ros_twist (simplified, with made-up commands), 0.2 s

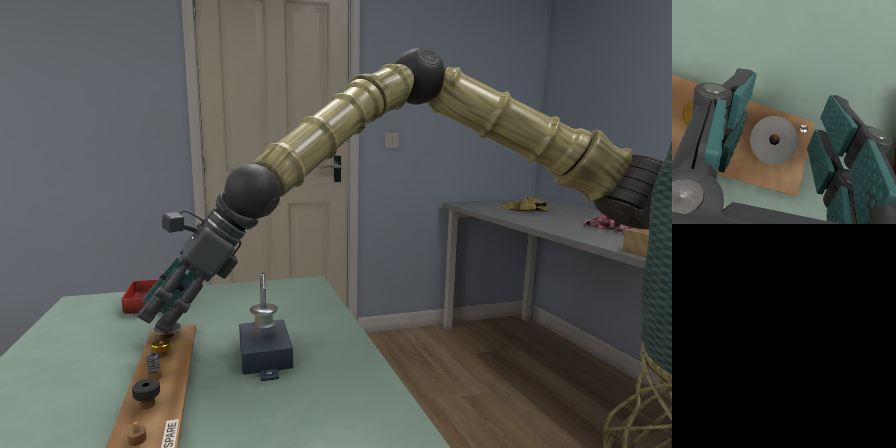R 1015 -222 57, 64 0 -77, 2 -100 1, 53. Camera 931 462 313, -28 -94 -19, -96 28 0

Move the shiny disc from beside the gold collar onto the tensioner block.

twist: {linear: {x: 0.000, y: -0.003, z: -0.034}, angular: {x: 0.00, y: 0.00, z: -0.03}}
gripper: {position: 0.053}
